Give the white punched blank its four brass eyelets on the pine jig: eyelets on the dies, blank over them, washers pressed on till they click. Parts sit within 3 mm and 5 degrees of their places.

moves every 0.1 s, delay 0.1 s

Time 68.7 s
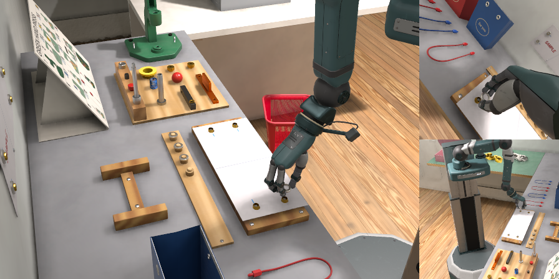C536 R546688464500600500415500447018t515528624i524561626m506562625e567547482

hold
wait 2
R500507499500500500500
R500513499t502506499
R500513500
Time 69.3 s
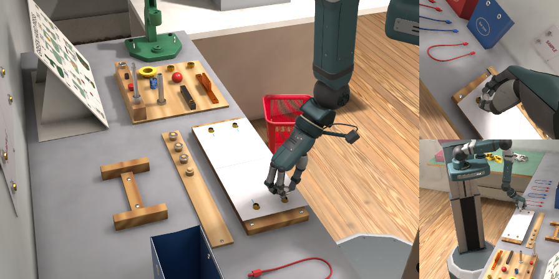C536 R546690464500600500415500447018t515528624i524561626m506562625e567548481

R500510500
R500508500
R500506500t501504499i500497499m500499500
Rt500501500i500499500
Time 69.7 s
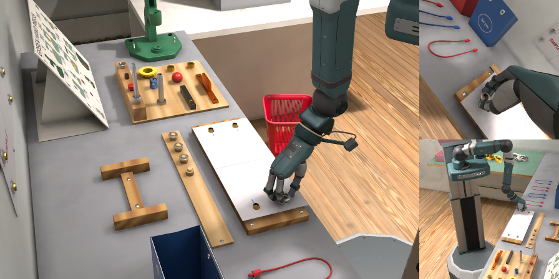C536 R546694464500600500415500447019t516528625i524561626m506562625e566553481

Rt500499500i500501500m500501500
Rt500497500i500504500m500503500
Rt500496500i500505500m500505500
hold
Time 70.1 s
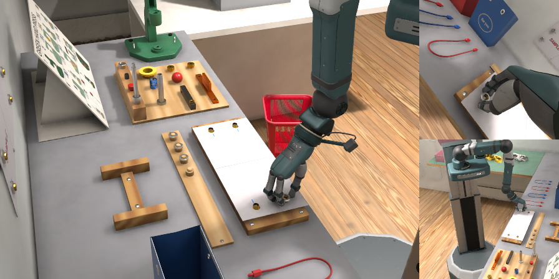C536 R546695464500600500415500447022t516526625i524563626m506564625e566554481

Rm500502500
Rt500498500i500503500
R500500500t500498500
R500496500
R500492501t500506500i500495500m500495500
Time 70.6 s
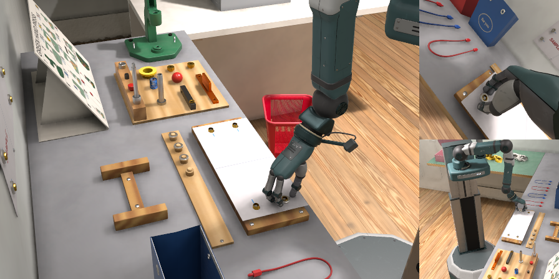C536 R546695464500600500415500447028t515524625i524566626m507567625e566554481

R500494501
Rt500507500i500493500m500495500
Rt500505500m500496500
Rt499505500
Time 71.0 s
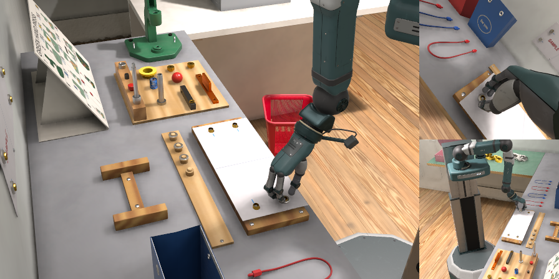C536 R546693464500600500415500447018t516529625i524561626m507562625e567552481

Rt500503499i500498499m500498499
Rt500506498i499497499m500497499
Rt500501500i500501500m500499500
Ri500501500
Rm500501501
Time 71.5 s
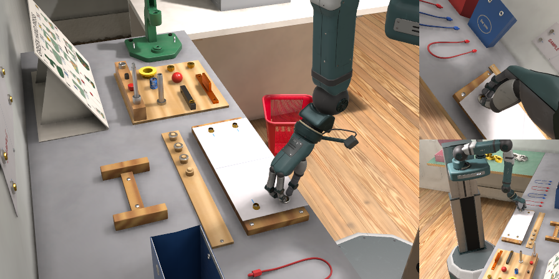C536 R546693464500600500415500447008t515535624i524558625m507558625e567552481

Rm500501500
R500500500
R500502500
R500505500
R500506500
R500507500
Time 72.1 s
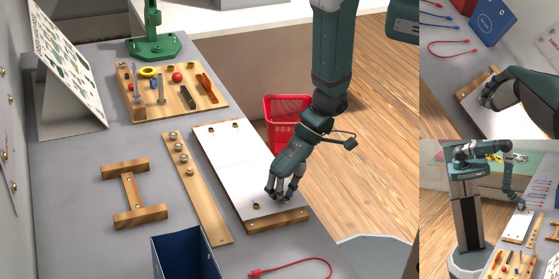C536 R546694464499600500415499447010t515534625i524559625m506559624e566553481

R501511501
R501515501
R501516501t500501500
R501518501
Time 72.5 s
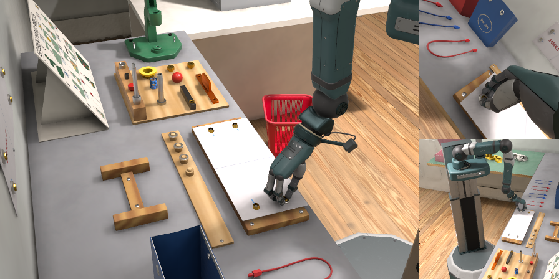C536 R546694464499600500415499447010t515534624i524559625m506558623e566554481

Rt500503500i500499500m500503503
Rt501505499i500498500m500502502
R502510501
R501502501
R501494501
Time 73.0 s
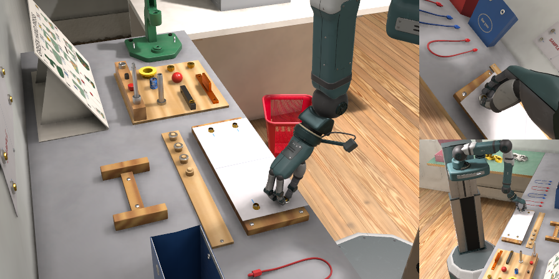C536 R546694464500600500415500447009t515535624i524558625m506559623e566553481

R501488500
R501488500t500497501i500502500m500500501
R500493500
R499497500
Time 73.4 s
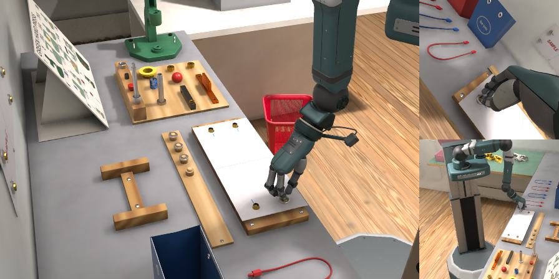C536 R546691464500600500415500447006t516538623i524557625m506560625e567550481

R500498500
hold
hold
hold
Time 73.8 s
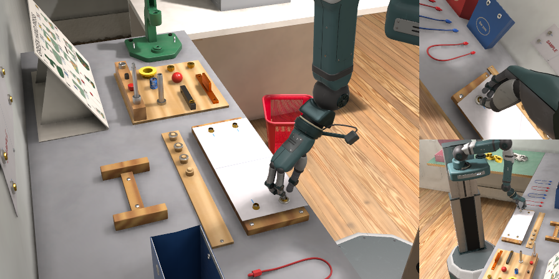C536 R546690464500600500415500447010t515534624i524559625m506559625e567549481

R498496502500501500500t500494500i500506500m500506500
R494491505500502500500t500489500i500511500m500511500
R482493513500505500500
R469497522500509500500
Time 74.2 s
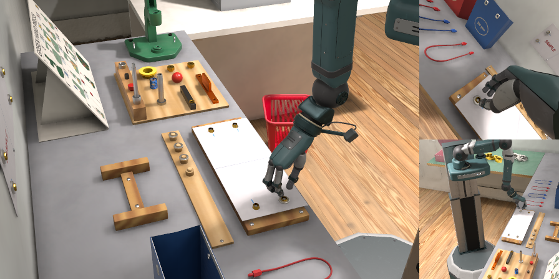C536 R545688465500600500414500448020t515529624i524564625m506565625e567547482

R461500528500511500500
R458500531500511500500
R458500532500511500500
R457500533500510500500
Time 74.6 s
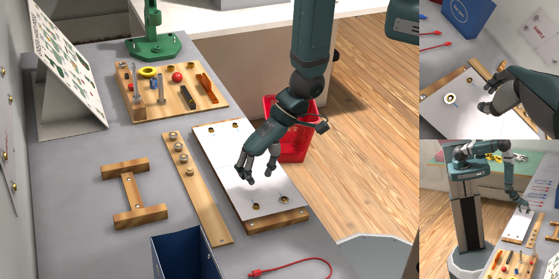C536 R530687476500600500408500462032t515524624i524570625m506570625e562547493

R457500533500509500500
R457499533500509500500
R457499533500509501500
R457500533500508501500
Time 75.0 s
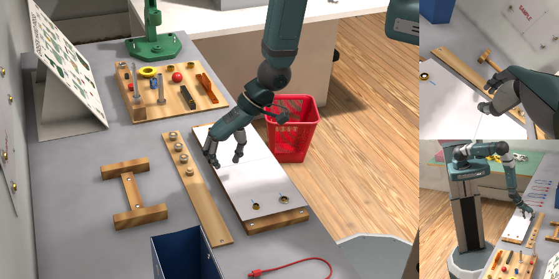C536 R511687489500600500403500476032t515524624i524570625m506570625e557548505

R458501532500507500500
R461503530500507500500
R470506524500505501500
R480508516500503501500
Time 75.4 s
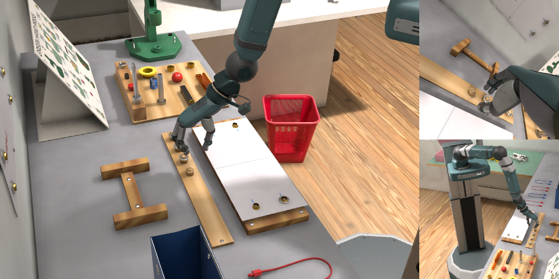C536 R493688503501600500401501488032t515524624i524570625m506570625e554554514

R490507509
R497505503
hold
R500500501500500500500
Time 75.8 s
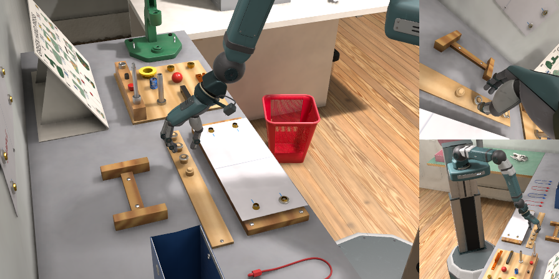C536 R487691507500600500400500490032t515524624i524570625m506570625e553558517

R501500501
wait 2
R500500500
R500502500
R500510500
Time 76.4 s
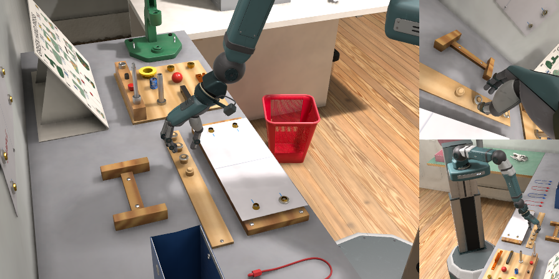C536 R488691507500600500400500490032t515524624i524570625m506570625e553558517

R500518500
R500518499
R501513499
R501507500
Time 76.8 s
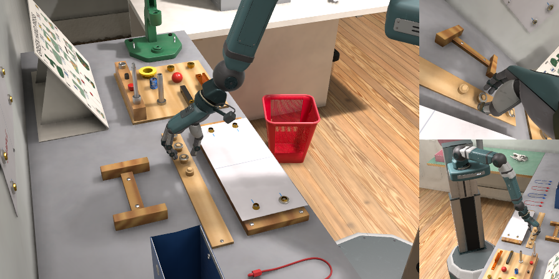C536 R487697507500600500400500490032t515524624i524570625m506570625e553564517

hold
hold
Rt500506500i500495500m500495500
hold
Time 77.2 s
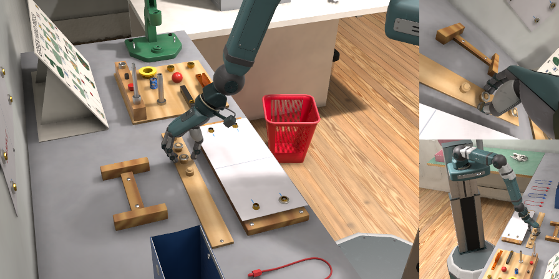C536 R488699507500600500400500490030t515525624i524569625m506569625e553566517

Ri500495500m500495500
Rt500504500i500495500m500495500
Rt500504500i500495500m500495500
Rt500499500i500499500m500494500
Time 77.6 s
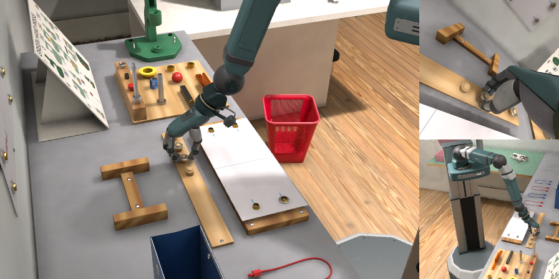C536 R488699507500600500400500490020t515529625i524564626m506564626e553566517

Rt500504499i500499499m500499499
Rt500506498i499498499m500499498
Ri499499500m500500499
Ri500498500m500498499
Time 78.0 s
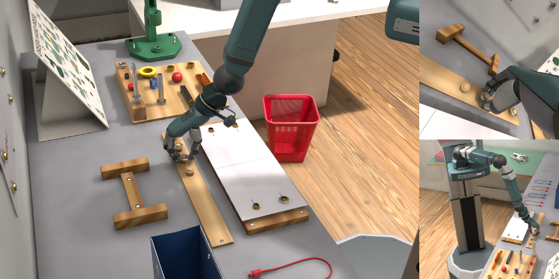C536 R488699507500600500400500490019t515530624i524563625m507563625e553566517

Ri500497499m500497499
Ri500496499
hold
R500499500
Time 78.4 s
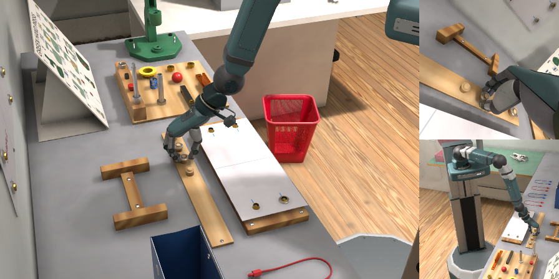C536 R488699507500600500400500490019t515530624i524563625m507564625e553566517

R500493500
R501485499t501505499
R505476494500499500500
R512471487500497500500
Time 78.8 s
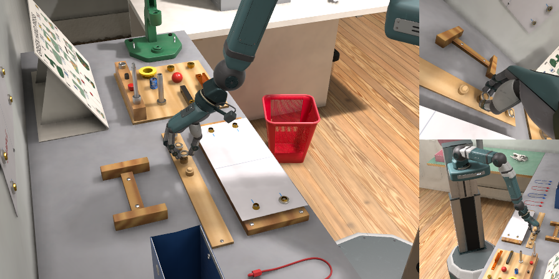C536 R488694506500600500400500490019t515530624i524563625m507563625e553563517

R522477476500495500500
R529488467500493500500t501506499m500497499
R533496462500491500500
R533499461500491500500
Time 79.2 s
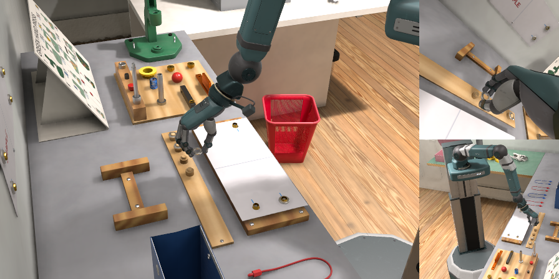C536 R498686495499600500402499481019t515530624i524563625m507563625e555551511

R534501461500491499500
R534500461500490499500
R535500460500490500500
R535501460500490500500
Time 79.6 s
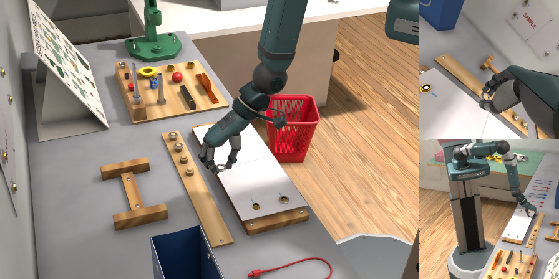C536 R512686479500600500406500467018t515530624i524563625m507563625e559548500

R534501462500490499500
R532501464500490499500
R525502470500492500500
R518504479499495500500
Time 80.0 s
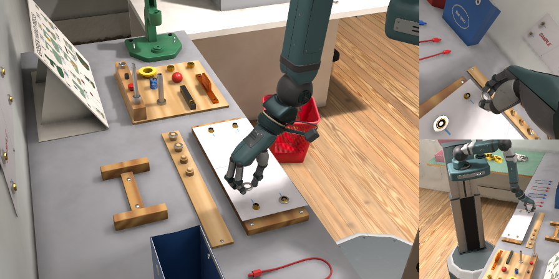C536 R526686463500600500412500453018t515530624i524563625m507563625e564547488

R510504488499497500500
R504503495
R502502498
hold
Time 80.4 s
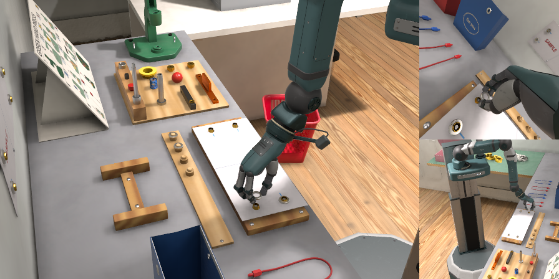C536 R530688459500600500413500450018t515530624i524563625m507563625e566548484

R500500500
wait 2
R500506500
R500512501
R500513501
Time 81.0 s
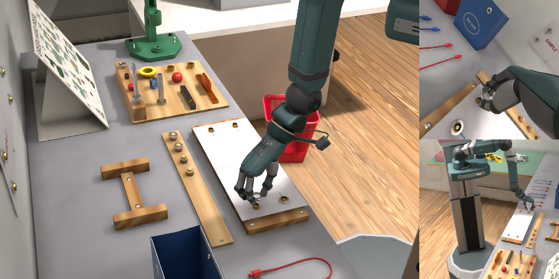C536 R530689459500600500413500450018t515530624i524563625m507563625e566550484

R500510500
R500508500
R500506500t501504499
Rt500501500i500499500m500499500
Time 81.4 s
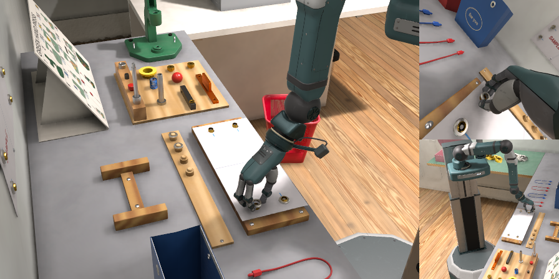C536 R530694459500600500413500450018t515530624i524563625m507563625e565554483

Rt500499500i500501500m500501500
R500501501t500497500i500503500m500504500
Rt500497500i500503500
hold
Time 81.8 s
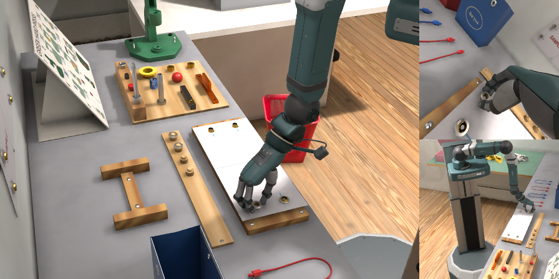C536 R529695459500600500413499450021t516529624i524565626m507565625e565555483

hold
Rt500497500i500501500
R501500500
R501496500t500497500i500502500
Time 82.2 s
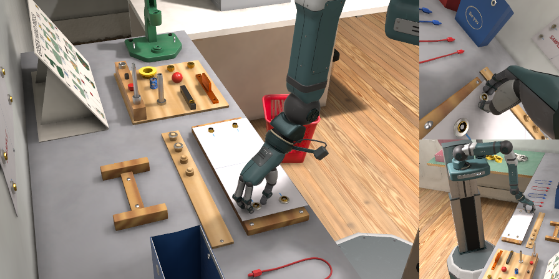C536 R529695459500600500413500450024t516527624i524566626m507567625e565555483

R500492500
Rt499500500
R500498501t500501500
Rt500505500i499494500m500495500
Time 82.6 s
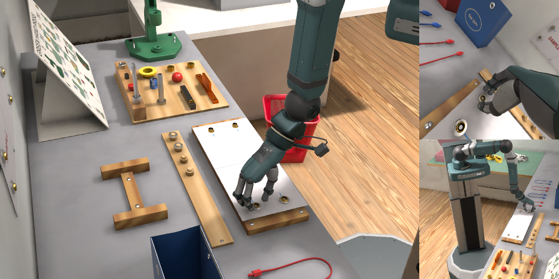C536 R530693459500600500413499450028t515525624i524568626m507567625e565553483

hold
Rt500504500i500494500m500495500
Rt500504500i500495500m500496500
Ri500497500
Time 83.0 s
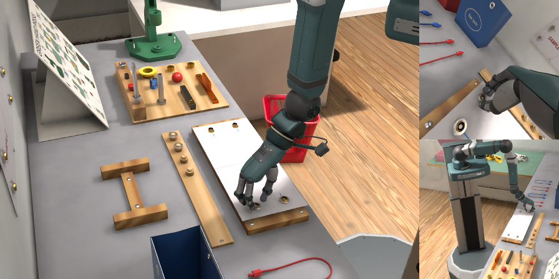C536 R530692459500600500413500450018t516530624i524562626m507562625e565553483

Rt499504500
Rt500502499i500498499m499498499
Rt500504499i500497499m499497499
Rt500501500i500499500m500499500
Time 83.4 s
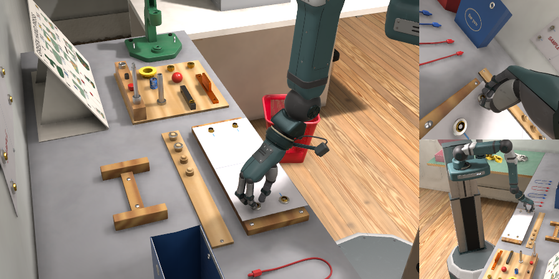C536 R530693459500600500413500450008t515535623i524557625m506558625e565553483

Rt500503500i500499500m500499500
Rm500499500
Rt500499500i500502500m500501500
Rt500498501
hold
R500502500
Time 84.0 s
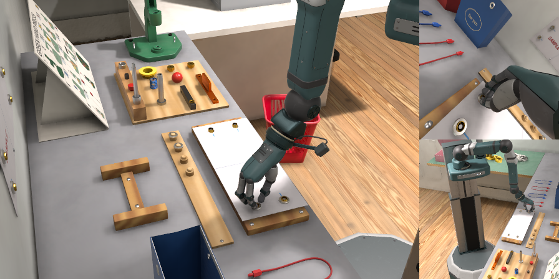C536 R530693459500600500413500450009t515535624i524559625m506559625e565553483

R500505500
R500506500
R500507500
R501511501
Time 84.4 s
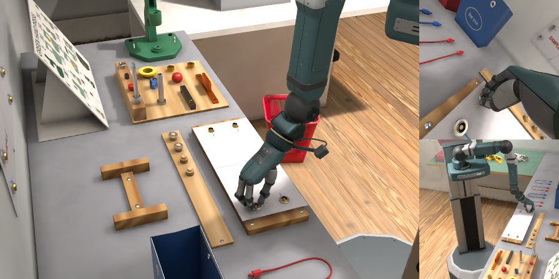C536 R529694459499600500413499450010t515534625i524560625m506558624e565554483

R501514501m500502502
R502516501
R502517501t500502499
Rt500503499
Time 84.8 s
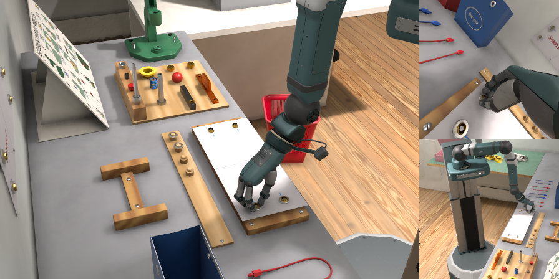C536 R529695458498600499413498450011t515532625i524560625m506557622e565556483

Rt500502499m500506504
R503509502t501506499i500499500m500504503
R503501502t501507499i500498500m500503503
R502494501m500502502
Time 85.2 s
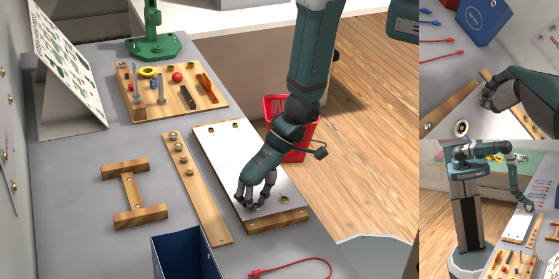C536 R529694459499600500413499450009t515535624i524559625m506558623e565555483

R501488501
R500488500500500500500t499497501i500501500m500500501
R500492500
R500496500
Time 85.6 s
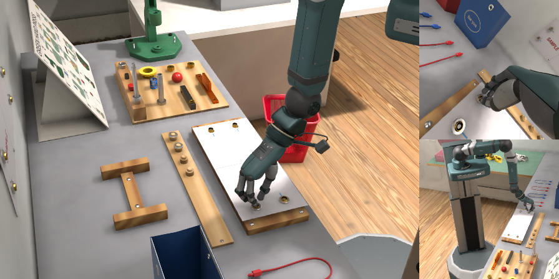C536 R530690459500600500413500450008t515536624i524558625m506560625e565551484

hold
hold
hold
R499495501t500489500i500511500m500511500
R496490504500501500500
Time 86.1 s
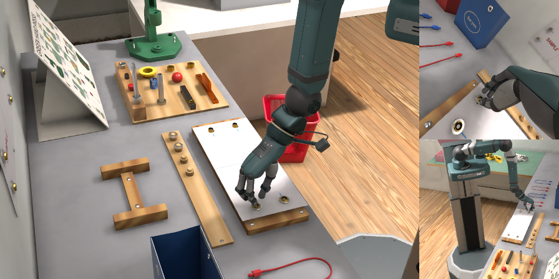C536 R530690459500600500413500450010t515534624i524559625m506559625e565550484

R489492515500504500500
R481498526500507500500
R474500534500509500500
R471500538500510500500
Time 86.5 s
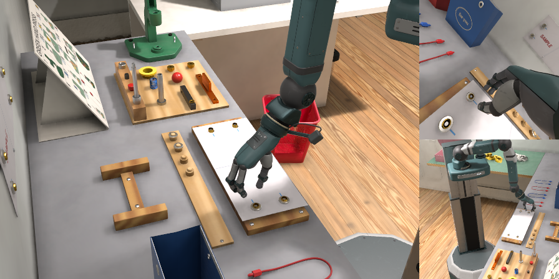C536 R525687465499600500411500455031t515524624i524570625m506570625e564548488

R470500539500511500500
R470500540500511500500
R470500540500510500500
R470500540500509500500
